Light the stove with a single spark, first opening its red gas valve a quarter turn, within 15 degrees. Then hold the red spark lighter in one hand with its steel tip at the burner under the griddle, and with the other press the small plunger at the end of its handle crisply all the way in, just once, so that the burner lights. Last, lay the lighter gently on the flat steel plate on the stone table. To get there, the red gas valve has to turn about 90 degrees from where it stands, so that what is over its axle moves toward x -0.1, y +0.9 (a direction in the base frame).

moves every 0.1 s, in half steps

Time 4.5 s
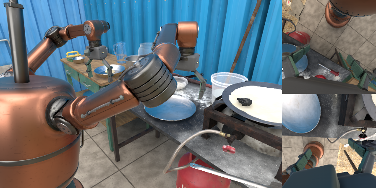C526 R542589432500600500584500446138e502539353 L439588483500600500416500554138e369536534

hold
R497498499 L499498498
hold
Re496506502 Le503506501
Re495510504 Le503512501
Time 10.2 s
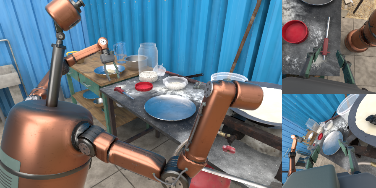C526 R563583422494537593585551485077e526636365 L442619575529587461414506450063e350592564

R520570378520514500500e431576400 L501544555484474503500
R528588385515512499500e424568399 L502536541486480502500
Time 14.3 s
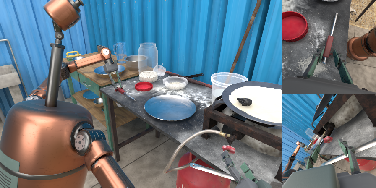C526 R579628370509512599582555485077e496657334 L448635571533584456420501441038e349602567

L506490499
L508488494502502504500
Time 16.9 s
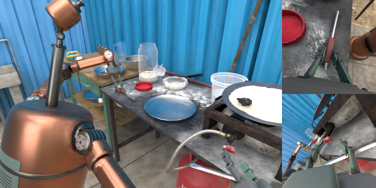C526 R579628371509512599582556485077e496657334 L452640568531585457418500442026e352602567

hold
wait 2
L499486498
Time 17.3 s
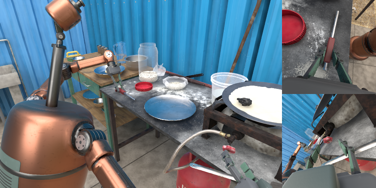C526 R579628371509512599582556485077e496657334 L452640568531585457419500442025e352602567

L500470496498498501500
L507446481495494503500
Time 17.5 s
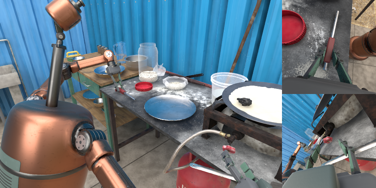C526 R579628371509512599582556485077e496657334 L452639568531585457419500442025e352602567

L515426462487490506500
L528416438478482510500
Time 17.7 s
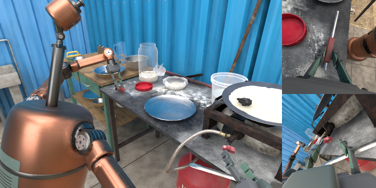C526 R579628371509512599582556485077e496657334 L453634566531584455420498440025e353600566

L538414416469476515500
L543416400464472517500
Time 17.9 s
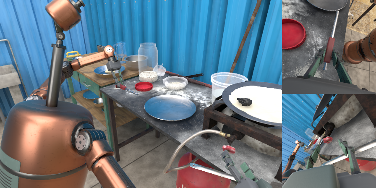C526 R579628371509512599582556485077e496657334 L455628561531582452423491436025e356598565

L547418394462470518500e535476486
L546422387462470518500
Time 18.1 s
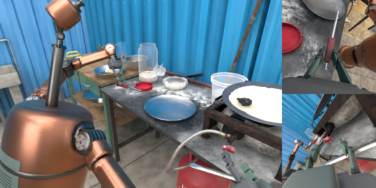C526 R579628371509512599582556485077e496657334 L459622553531579446429481432025e359597564

L548428382462470518500
L549438375464472517500
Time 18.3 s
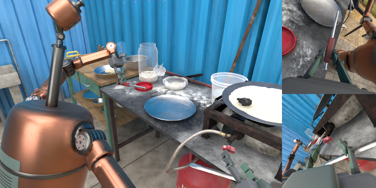C526 R579628371509512599582556485077e496657334 L463616544532575442436471429025e361595563

L550448368465474514500
L550458362467476514500
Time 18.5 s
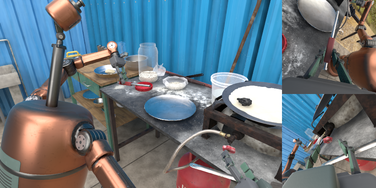C526 R579628371509512599582556485077e496657334 L467612535533571437442462427025e363594562

L550464357468476513500e523492492
L551468354469476515500e525486488
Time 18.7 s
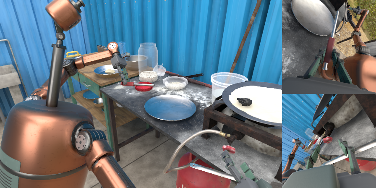C526 R579628371509512599582556485077e496657334 L471609524534567434448454427025e365594562

L550468353469476515500
L550468353471476514500
